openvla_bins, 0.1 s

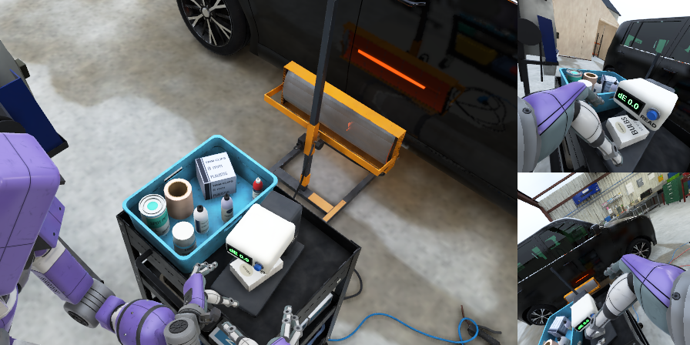R 0 273 988, -23 -42 88, 97 -17 17, 96, tips 15 -12 123, 21 106 124, 4 106 125, -13 107 122. L -90 276 1324, 60 5 80, 52 74 -43, 96, tips 15 12 123, 21 -101 126, 4 -106 125, -13 -107 121. Camera 2068, 3 -62 -78

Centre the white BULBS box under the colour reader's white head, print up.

done
